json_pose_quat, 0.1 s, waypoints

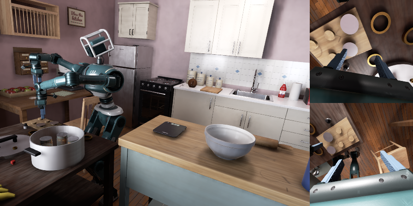R 398 -299 287, -1 0 -100, 0 -100 0, 100. L 454 -46 110, -1 0 -100, 39 92 0, 76. Base. Camera 923 1426 633, -72 -64 -27, -68 73 8
{"right": {"position": [0.398, -0.299, 0.287], "rotation": [0.002, 1.000, 0.000, -0.006], "gripper": 0.100}, "left": {"position": [0.454, -0.046, 0.110], "rotation": [0.006, -0.197, -0.980, 0.000], "gripper": 0.076}, "base": [0.000, 0.000, 0.000]}

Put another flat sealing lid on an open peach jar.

{"right": {"position": [0.398, -0.300, 0.287], "rotation": [0.000, 1.000, 0.000, -0.008]}, "left": {"position": [0.460, -0.088, 0.094], "rotation": [0.002, -0.235, -0.972, 0.001]}, "base": [-0.001, 0.001, 0.000]}
